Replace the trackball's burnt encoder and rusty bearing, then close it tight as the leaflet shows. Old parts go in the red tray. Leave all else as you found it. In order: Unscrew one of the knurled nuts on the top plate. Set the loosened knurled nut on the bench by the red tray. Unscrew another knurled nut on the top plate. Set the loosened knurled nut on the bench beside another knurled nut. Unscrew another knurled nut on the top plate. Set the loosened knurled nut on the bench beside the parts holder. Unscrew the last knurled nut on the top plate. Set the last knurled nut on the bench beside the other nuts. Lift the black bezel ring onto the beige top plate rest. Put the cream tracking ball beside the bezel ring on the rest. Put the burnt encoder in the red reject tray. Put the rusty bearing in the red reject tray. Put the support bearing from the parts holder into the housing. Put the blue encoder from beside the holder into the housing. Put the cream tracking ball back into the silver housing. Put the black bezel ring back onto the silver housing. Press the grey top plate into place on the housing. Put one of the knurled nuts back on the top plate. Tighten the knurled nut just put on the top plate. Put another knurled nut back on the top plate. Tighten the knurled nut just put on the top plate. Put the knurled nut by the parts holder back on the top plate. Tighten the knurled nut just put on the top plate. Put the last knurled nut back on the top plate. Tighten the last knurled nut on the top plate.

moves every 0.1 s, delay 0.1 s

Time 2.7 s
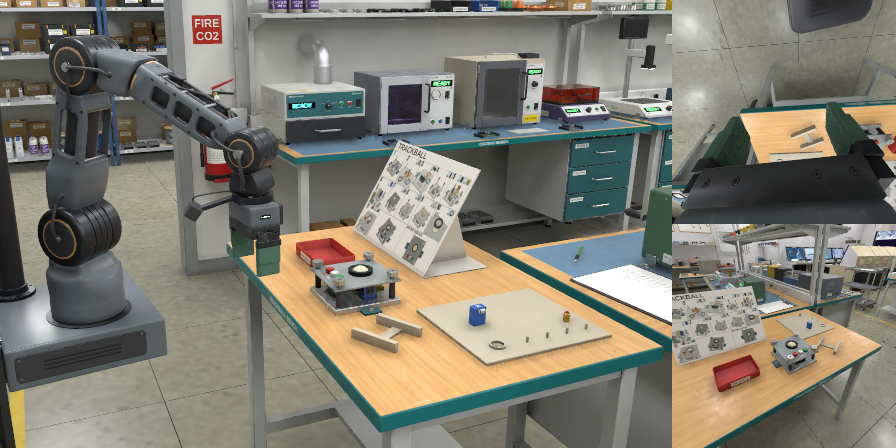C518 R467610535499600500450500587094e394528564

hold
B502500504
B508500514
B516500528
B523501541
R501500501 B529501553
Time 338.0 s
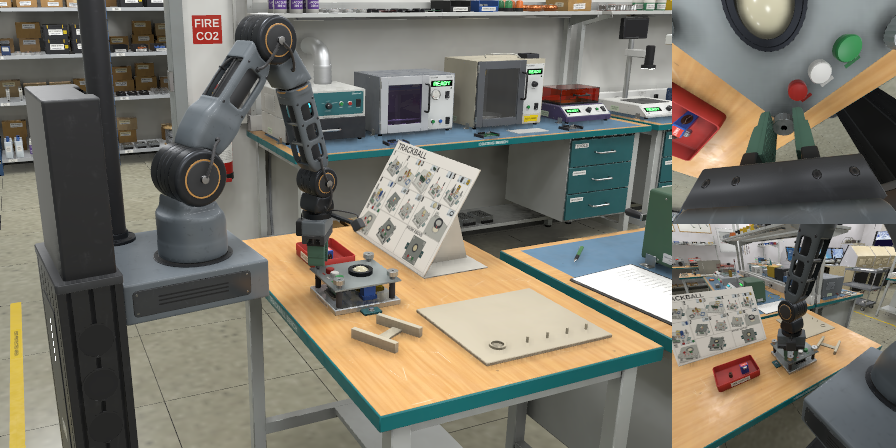C518 R490649641500600500471500404023e465520620

R499502500500558500500
R499502500501558501500
R499502500501558501500
R500502500501558500500
R500502500500558500500
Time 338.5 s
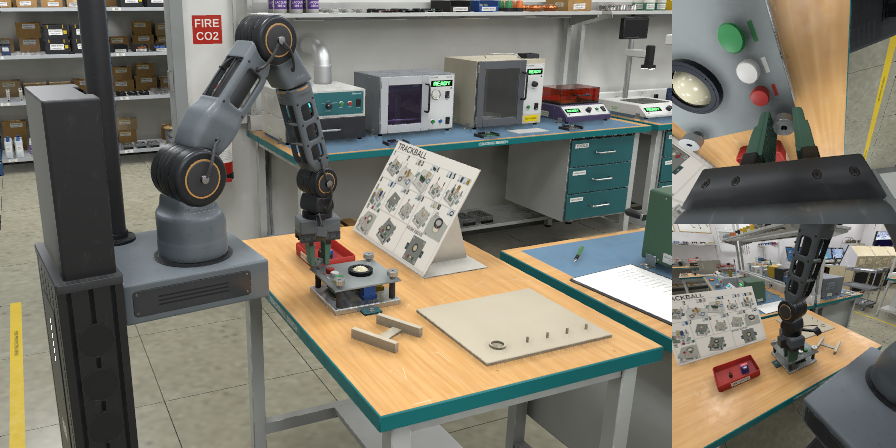C518 R490649641500600500402500480023e465521620

R500502500501558500500
R500502500501558500500
R500502500501558501500
R500502500501558501500
R500502500500558500500
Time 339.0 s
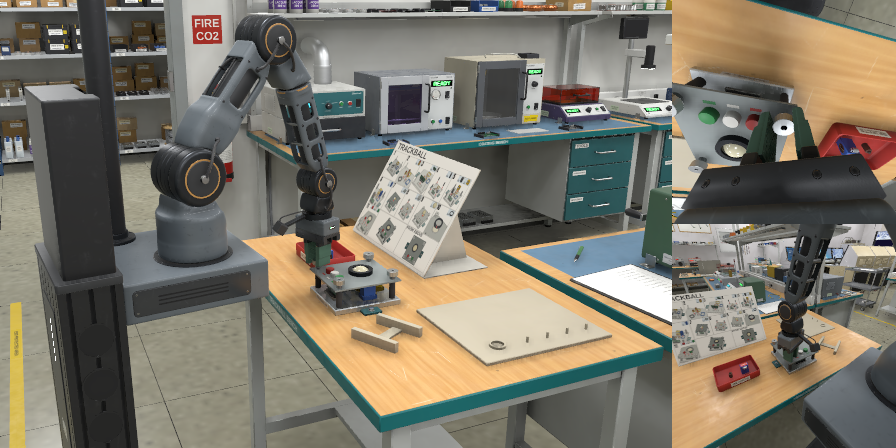C518 R489649641500600500428500570023e465521620

R500502500500558500500
R500502500501558501500
R500502500501558500500
R500502500501557500500
R500502500501557500500
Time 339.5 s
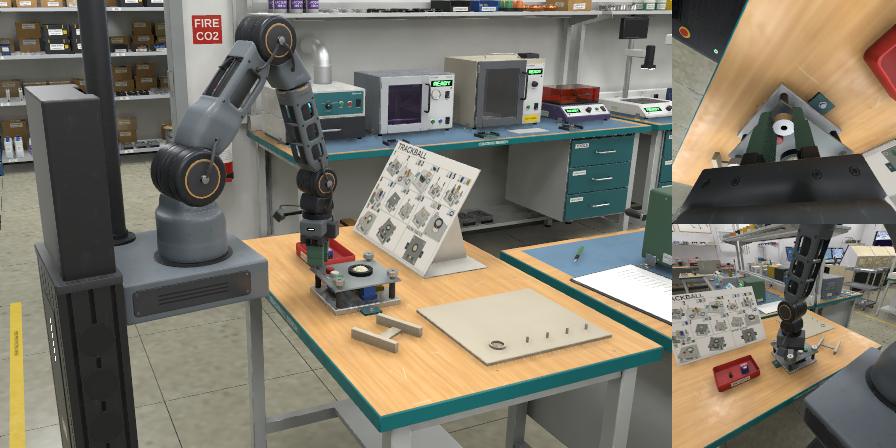C518 R489649641500600500528500596023e465521621

R499502500501558500500
R499502500501558500500
R499501500501558500500
R499501500501558501500
R499501500501558501500
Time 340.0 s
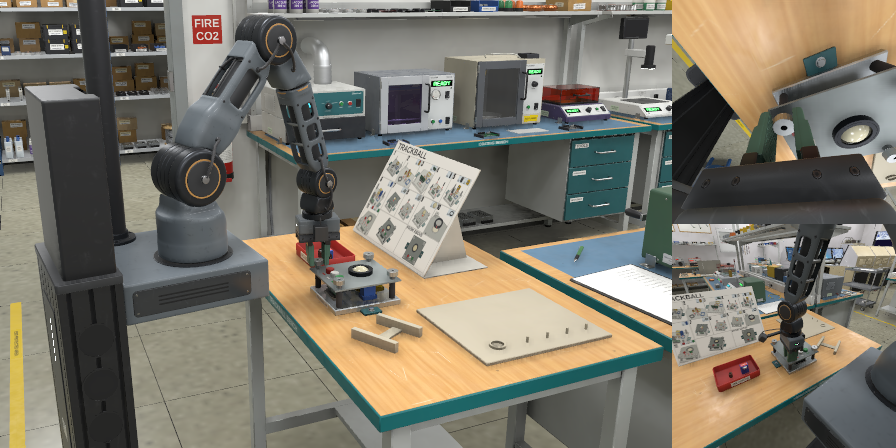C518 R489649641500600500599500511023e465521621

R499502500500553500510
R499501500500534500509
hold
hold
R500501500
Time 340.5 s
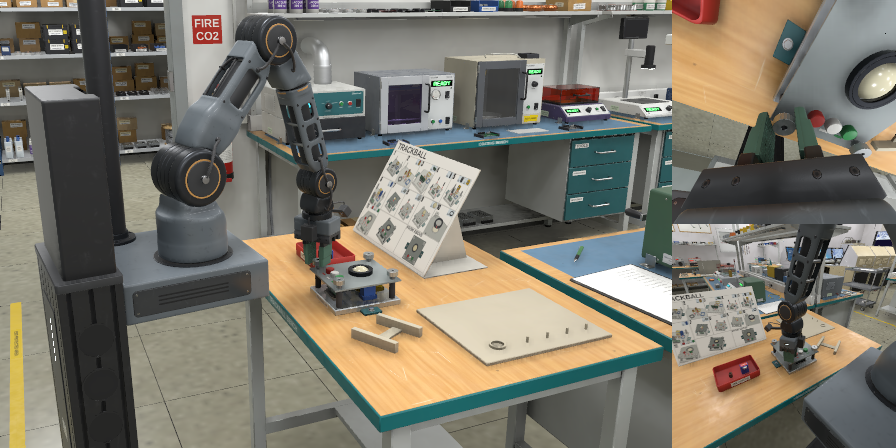C518 R489650641500600500587500451032e465521621

hold
R500500500500501500500
hold
hold
hold
R500500500500476500500
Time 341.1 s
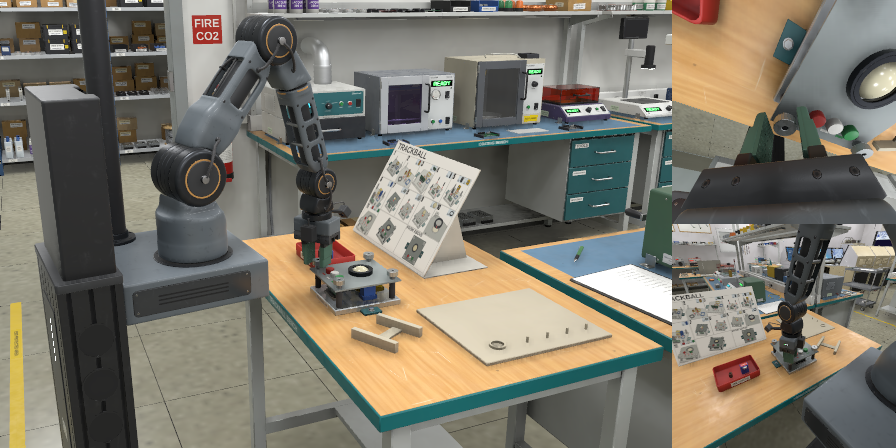C518 R489650641500600500587500451032e465521621

R500500500500453500500
R500500500500445500500
R500500500500443500500
R501500500500443500500
R501500500500443500500
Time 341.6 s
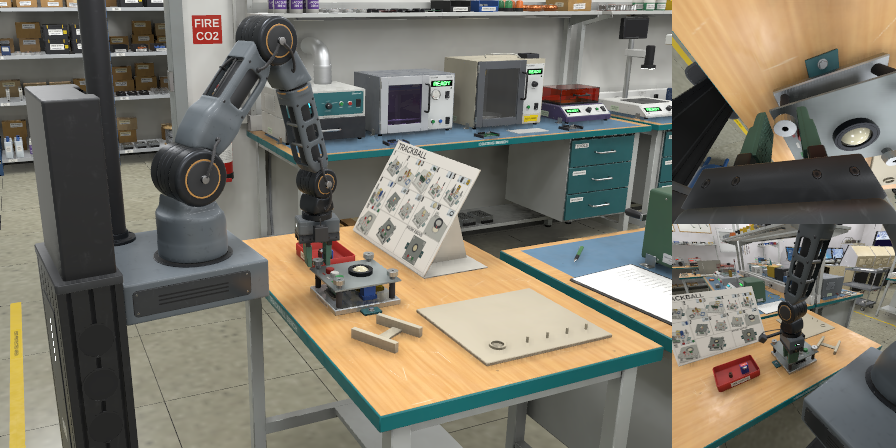C518 R489650641500600500594500535032e465521621

R500500500500444500500
R500500500499444499500
R500500500499444499500
R500500500500444500500
R500500499500444500500
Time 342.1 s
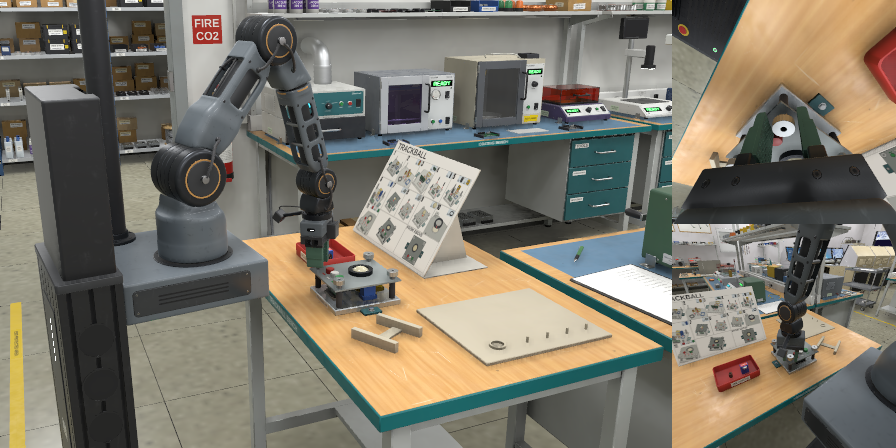C518 R489650641500600500515500599032e465521621

R500500499500444500500
R500500500499444500500
R500500500499444500500
R500500500500443500500
R500499500500443500500
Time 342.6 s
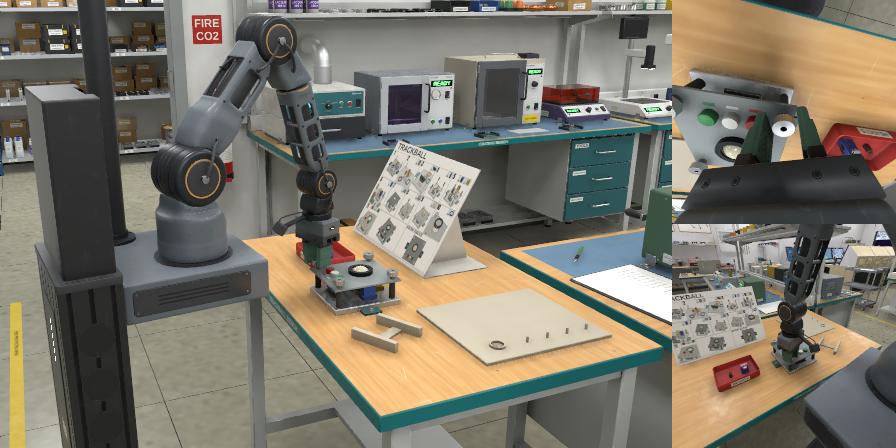C518 R489650641500600500421500562032e465521621

R500499500500444500500
R500500500500443500500
R500500500500444499500
R500500500500444499500
R500500500500443500500
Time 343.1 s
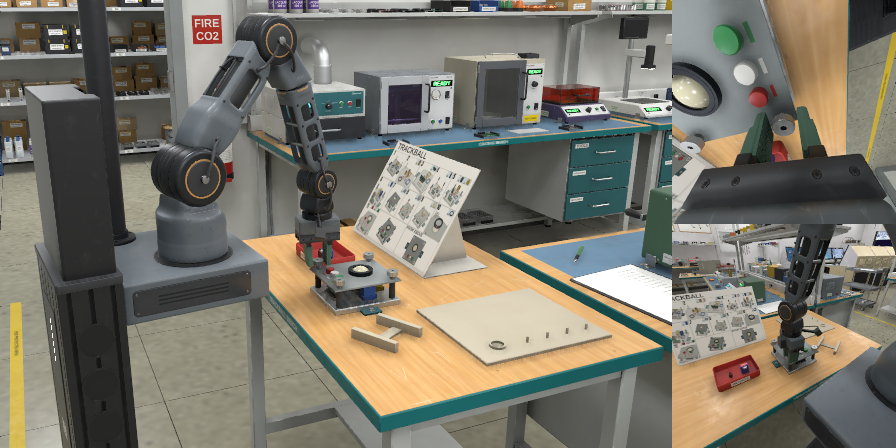C518 R489650641500600500407500462032e465521620

R500500500499444500500
R500500500499444499500
R500500500500444500500
R500500500500444500500
R500500500500448500483
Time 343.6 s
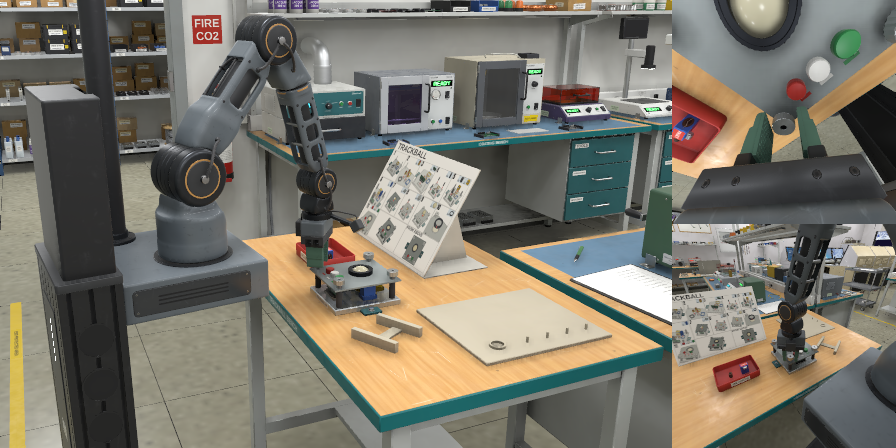C518 R489650641500600500488500401032e465521621

R500500500500467500500
hold
hold
R500500500500500500500
hold
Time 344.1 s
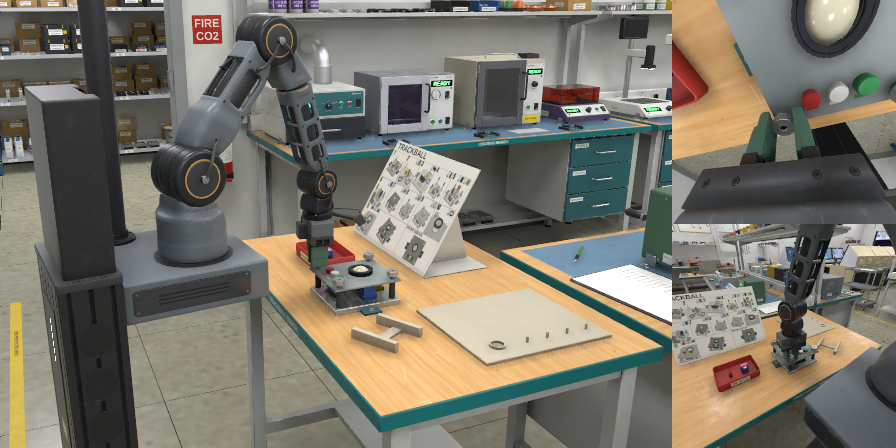C518 R489650641500600500527500404024e466521621

R500500500500504500500
R500500500500524500500
R500500500500545500500
R500500500500554500500
R500500500500556500500
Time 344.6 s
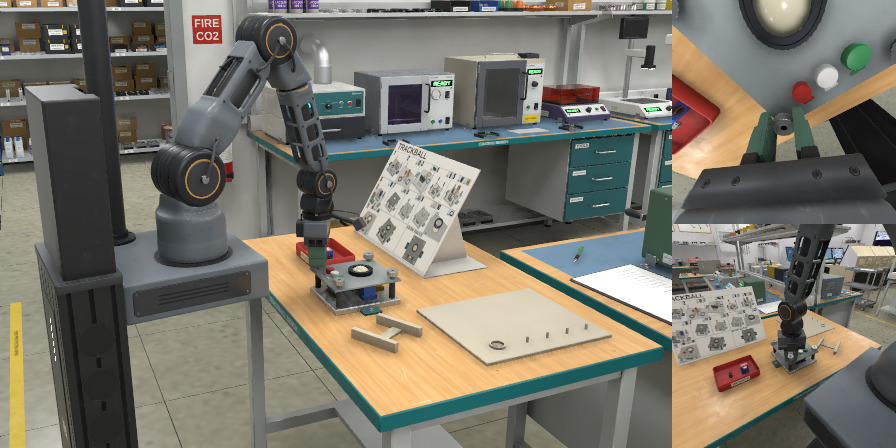C518 R489650641500600500493500400023e466521621

R500500500501556500500
R500500500501556500500
R500500500500556500500
R500500500501557500500
R500500500501557500500
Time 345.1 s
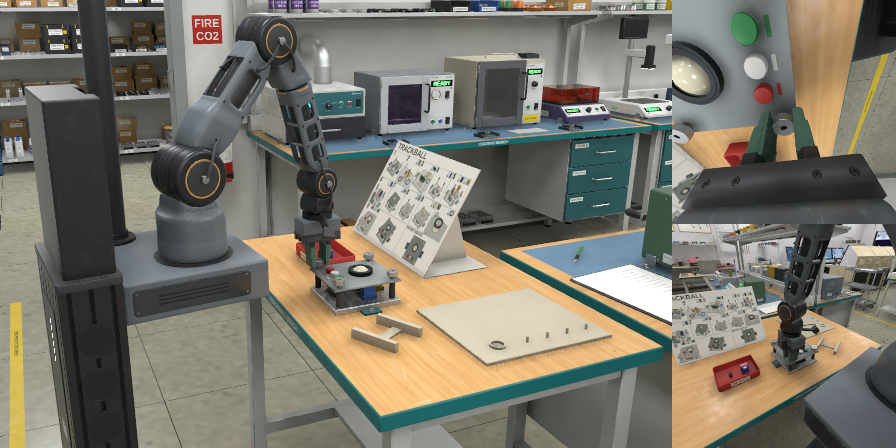C518 R489650641500600500410500456023e465521621

R499500500500556500500
R499499500500556500500
R499499500501556500500
R499499500501556500500
R499499500501556500500
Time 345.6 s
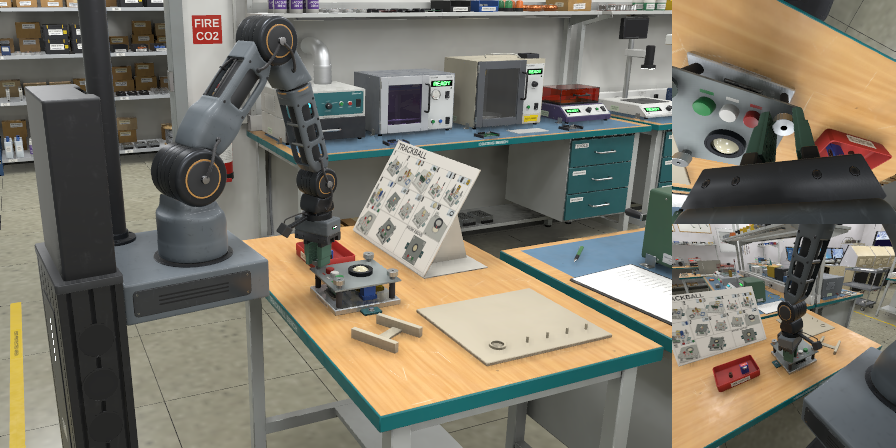C518 R490650641500600500425501566023e465521621

R499499500501556501500
R499499500501556501500
R499499500501556500500
R499499500501557500500
R499499500501556500500
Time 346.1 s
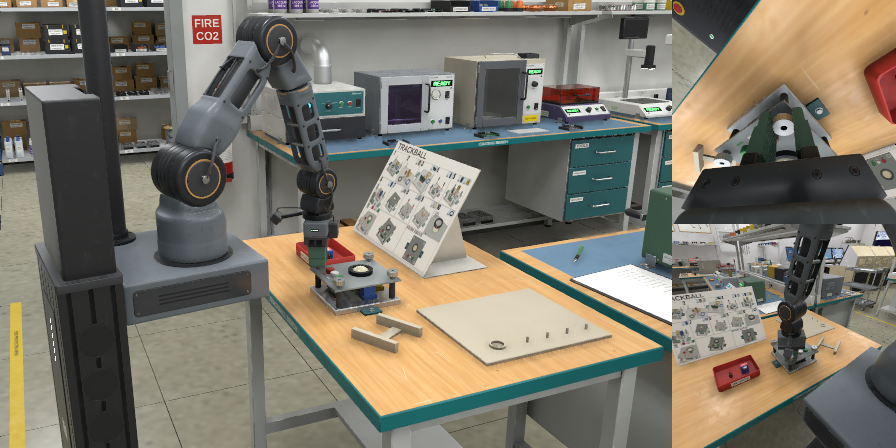C518 R490650641500600499521500598023e466521621

R499499500501556500500
R499499500501557500500
R499499500501557500500
R499499500501556500500
R499499501501556500500
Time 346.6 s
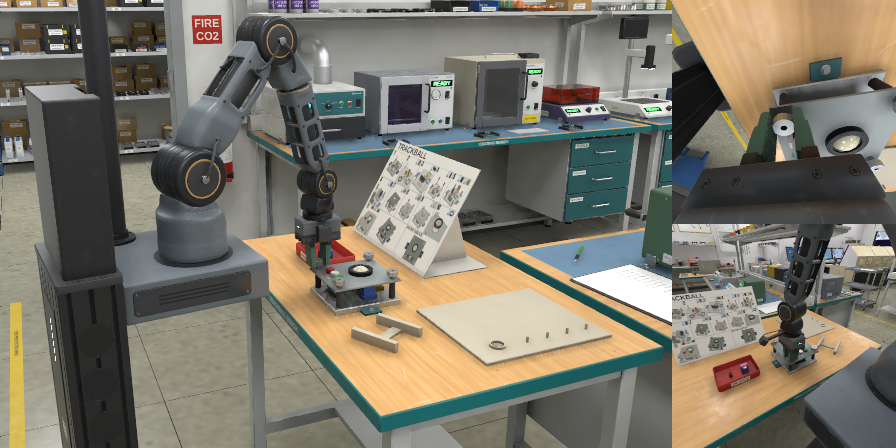C518 R490650641500600499595500530023e466521621

R499499501501556500500
R499499501501552500510
R499499501501532500509
R499499500501512500500
hold
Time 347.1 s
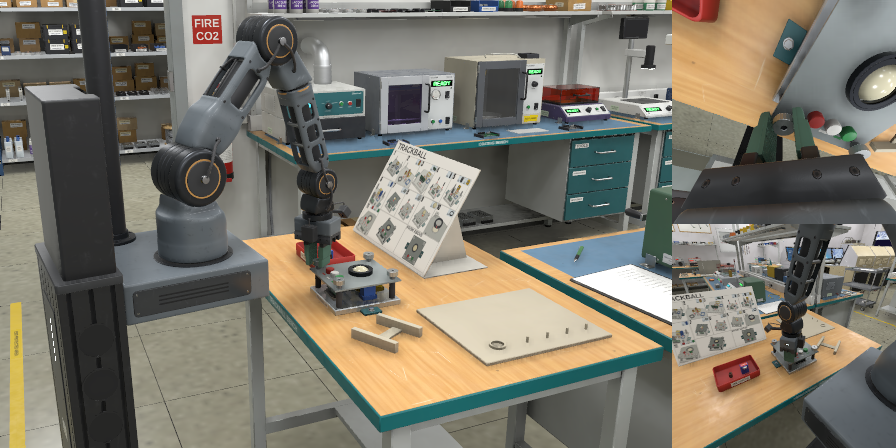C518 R489650641500600500587500451023e466521621

hold
R500499501
hold
hold
hold
R500500500500476500500
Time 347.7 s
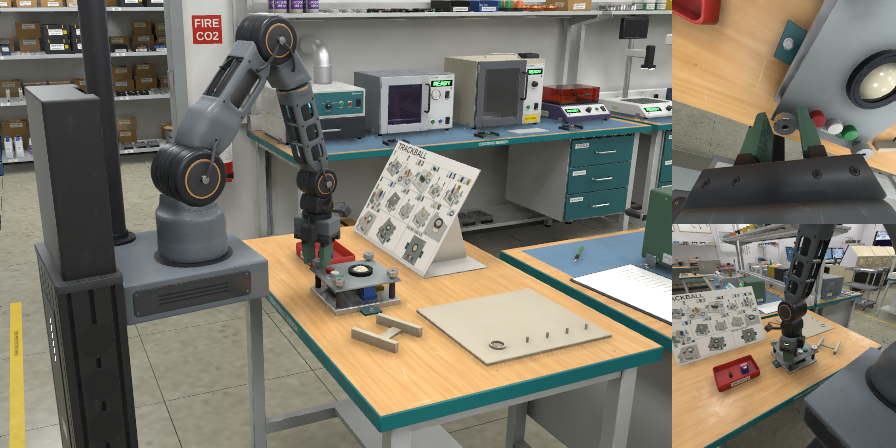C518 R489649641500600500587500451032e465521621

R500500500500453500500
R500500500500445500500
R500500499500444499500
R500500499500444499500
R500500500499443500500
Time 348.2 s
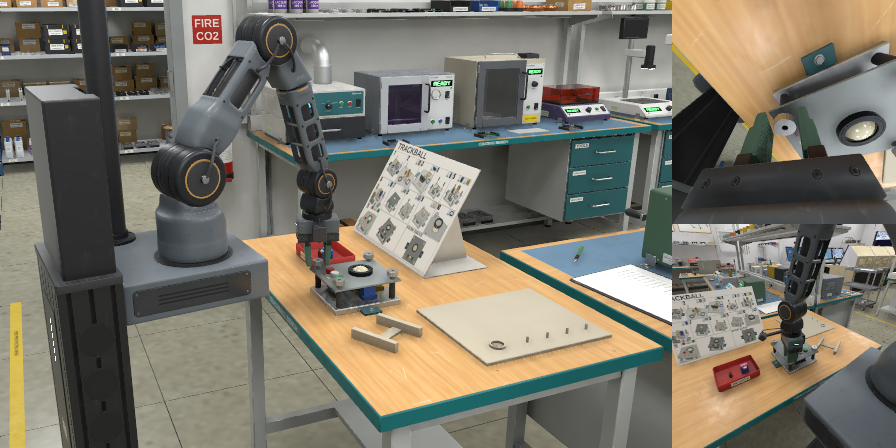C518 R489650641500600500597500525032e465521620

R501500500499443500500
R500500500500444500500
R500500500500444500500
R500500500500444500500
R500500500500444500500
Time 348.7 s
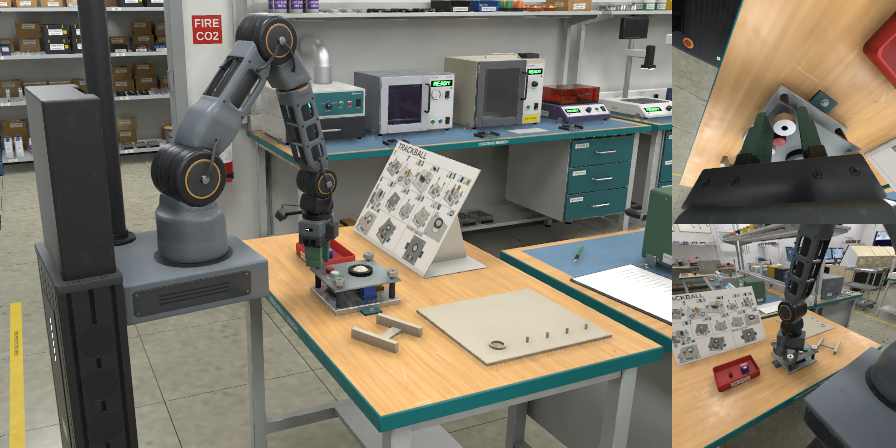C518 R489650641500600500525500597032e465521621

R500500500500444500500
R500500500500443499500
R500500500500444499500
R500500500499444500500
R500500500499444500500
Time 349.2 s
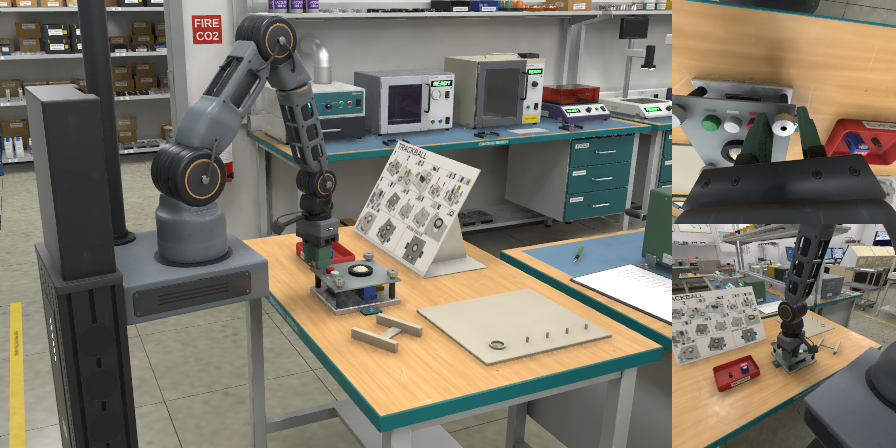C518 R489650641500600500429500570032e465521621

R500500500500444500500
R500500500500443500500
R500500500500444500500
R500500500500443499500
R500500500500443499500
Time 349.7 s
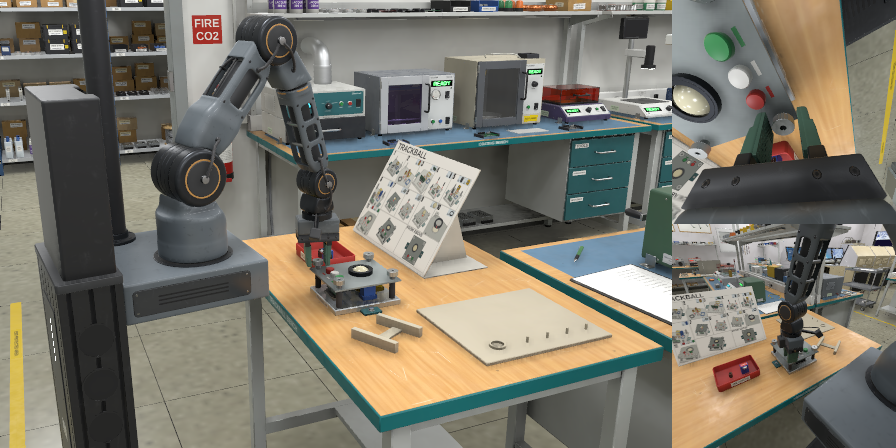C518 R489650641500600500404500473032e466521621

R500499500500444500500
R500500500499445500500
R501500500500443499500
R500500500500443500500
R500500500500447500483
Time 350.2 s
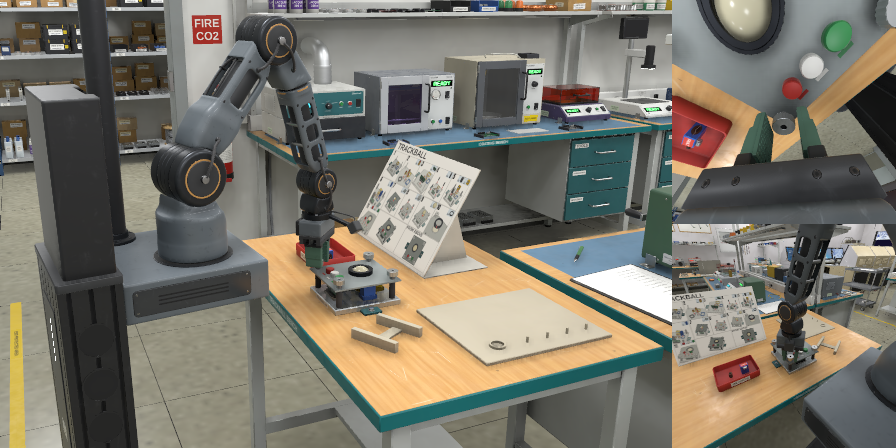C518 R489650641500600500477500403032e465521621

R500500500500468500500
R500500500500489500500
hold
hold
hold
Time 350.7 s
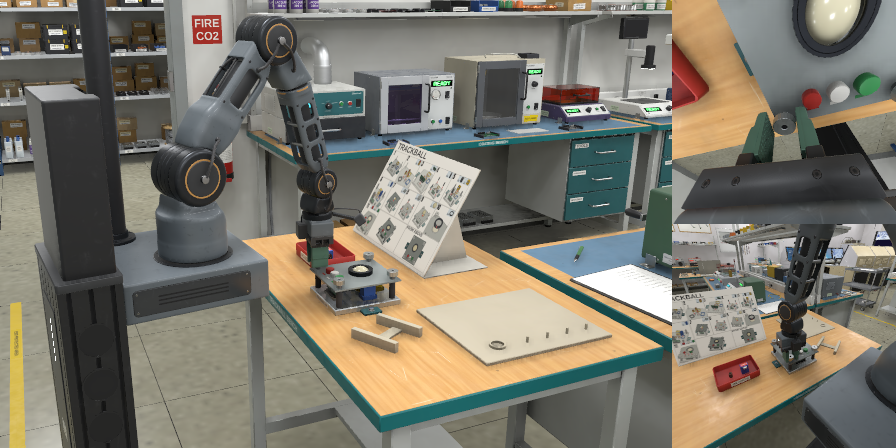C518 R489650641500600500527500404025e466521621

hold
hold
R500500500500504500500
R500500500500523500500
R500500500500544500500
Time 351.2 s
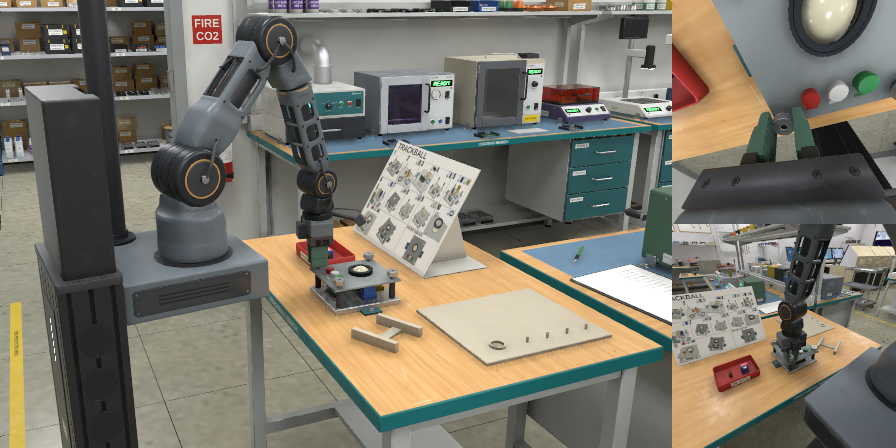C518 R489650641500600500521500402023e466521620

R500500500500555500500
R500500500500556500500
R500500500500556500500
R500500500500556500500
R500500500501556500500
